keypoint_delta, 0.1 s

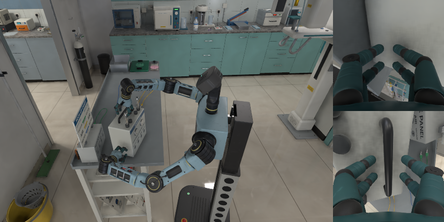R -287 811 1067, -25 97 7, -93 -26 26, 43, tips 19 -29 131, 19 30 131, -19 30 131, -19 -30 131. L -287 1007 905, 24 47 85, 13 -88 45, 15, tips 19 15 131, 19 -16 131, -19 -16 131, -19 16 131. Base. Camera 1928, 0 60 80, 100 1 0

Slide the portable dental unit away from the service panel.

R500500500491497503509503498t500504500i500495500m500495500r500505500 L500500500501496502499504498t500500500i500500500m500500500r500500500 B500500500
